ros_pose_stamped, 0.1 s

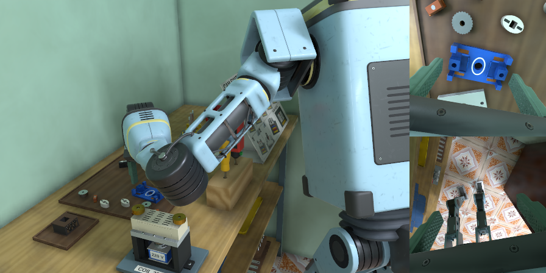R 330 -157 301, 0 0 -100, 0 -100 0, 110. L 193 561 45, 0 0 -100, 66 75 0, 99. Base. Camera -723 545 572, 91 -15 -39, -18 -98 -4
right_pose: {position: {x: 0.3300, y: -0.1568, z: 0.3007}, orientation: {x: -1.000, y: 0.000, z: -0.002, w: 0.000}}
right_gripper: {position: 0.1100}
left_pose: {position: {x: 0.1933, y: 0.5607, z: 0.0450}, orientation: {x: -0.354, y: -0.935, z: -0.002, w: 0.002}}
left_gripper: {position: 0.0992}
base: {forward: 0.0000, left: 0.0000, turn_left: 0.000}

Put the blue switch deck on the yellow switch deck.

right_pose: {position: {x: 0.3300, y: -0.1568, z: 0.3006}, orientation: {x: -1.000, y: 0.000, z: -0.002, w: 0.000}}
left_pose: {position: {x: 0.1943, y: 0.5604, z: 0.0341}, orientation: {x: -0.354, y: -0.935, z: -0.002, w: 0.002}}
